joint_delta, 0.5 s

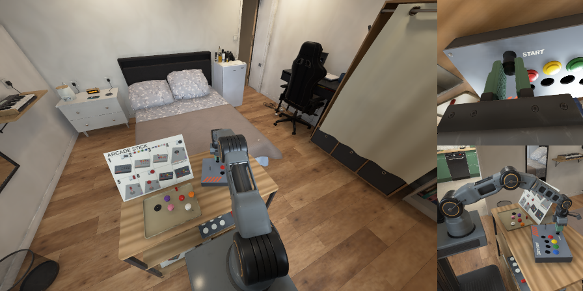R joints 13 64 61 0 55 9, 636 -133 97, -1 0 -100, -38 -93 0, 17. Torso joints 503. Base. Camera 16 133 817, 68 -30 -67, -40 -92 0

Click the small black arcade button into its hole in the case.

R499529484500487501483 B500500500
